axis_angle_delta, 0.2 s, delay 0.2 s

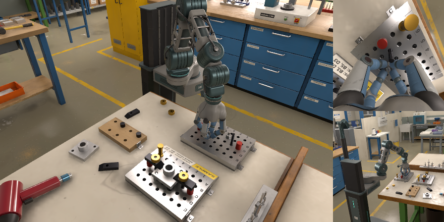R 446 -292 56, 3 0 -100, 97 24 2, 15, tips 0 -18 154, 17 0 155, 0 17 155, -17 0 155. Base. Camera 838 -917 703, -57 56 -60, 70 72 0

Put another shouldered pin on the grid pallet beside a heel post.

position: 0.0 0.0 -0.8; rotation: -0.08 1.00 0.01 0.2; gripper: 0.0; thumb: 0.0 1.4 -0.8; index: -2.7 0.0 -1.8; middle: 0.0 -2.6 -1.7; ring: 2.6 0.0 -1.7
base: 0.0 0.0 0.0
